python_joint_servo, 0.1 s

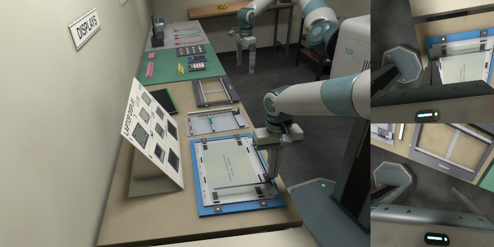R joints 39 124 -50 133 106 -69 16, 262 -553 137, 0 0 -100, 0 -100 0, 128. L joints 114 28 -122 119 -80 62 -20, 509 119 65, 0 -1 -100, 98 -21 0, 1. Torso joints 632. Base. Camera 875 619 660, -17 -82 -55, -96 27 -11
right.servo_j([0.686, 2.170, -0.879, 2.329, 1.851, -1.197, 0.274])
right.gripper.move(0.128)
left.servo_j([1.997, 0.490, -2.133, 2.075, -1.388, 1.087, -0.350])
left.gripper.move(0.001)
torso.move(0.632)
base.move(0.000, 0.000, 0.000)

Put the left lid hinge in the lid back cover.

right.servo_j([0.685, 2.169, -0.882, 2.328, 1.848, -1.196, 0.274])
left.servo_j([1.990, 0.547, -2.166, 2.074, -1.413, 1.084, -0.408])
left.gripper.move(0.000)
torso.move(0.633)
